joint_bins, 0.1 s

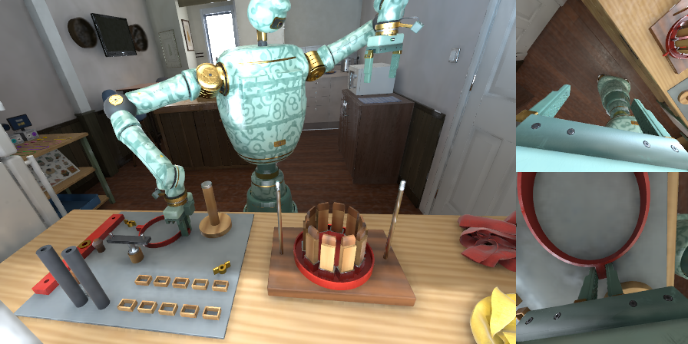R joints 33 86 -70 108 -126 61 139, 293 -471 22, 0 0 -100, -80 60 0, 15. L joints 138 53 -109 111 159 -118 95, 398 256 428, 0 0 -100, 0 -100 0, 110. Torso joints 376. Base. Camera 964 -480 543, -81 36 -47, 45 89 -9

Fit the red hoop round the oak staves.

128 129 128 129 128 129 128 0 128 128 128 128 128 128 128 255 128 128 128 128
